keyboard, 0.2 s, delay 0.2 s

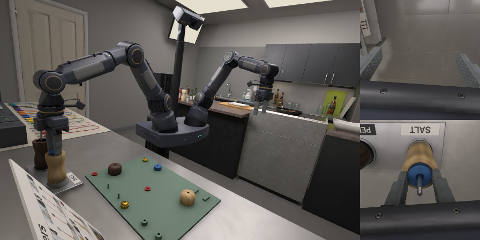R -390 288 550, 0 100 0, 84 0 -54, 35. L 462 152 964, 0 100 0, 71 0 71, 110. Base. Camera 1291, 3 25 97, 99 -11 0

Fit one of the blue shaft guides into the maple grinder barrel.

R> d1 z14
